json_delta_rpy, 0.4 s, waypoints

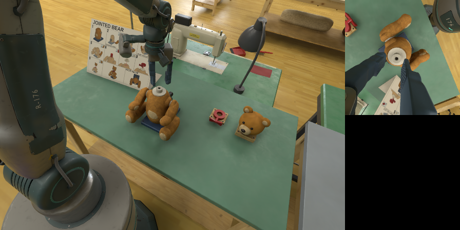R 454 -146 1102, -1 1 -100, -36 93 1, 40. Base. Camera -94 -281 1551, 65 6 -75, 17 -98 6

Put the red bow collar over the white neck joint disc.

{"arm": {"position": {"x": -0.2, "y": -0.1, "z": 8.5}, "rotation": {"roll": 0.1, "pitch": 0.2, "yaw": 0.0}}, "base": {"forward": 0.0, "left": -0.1, "turn_left": 0.0}}
